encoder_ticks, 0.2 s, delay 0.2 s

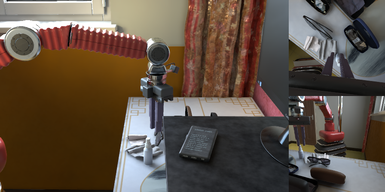R joints -49 58 44 0 78 -27, 517 576 876, 0 0 -100, 97 -23 0, 20. Camera 1230 -202 1441, -65 65 -39, 71 70 -1
1487,2711,2546,2047,2938,1735,20

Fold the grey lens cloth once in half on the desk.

1487,2713,2585,2047,2897,1741,20
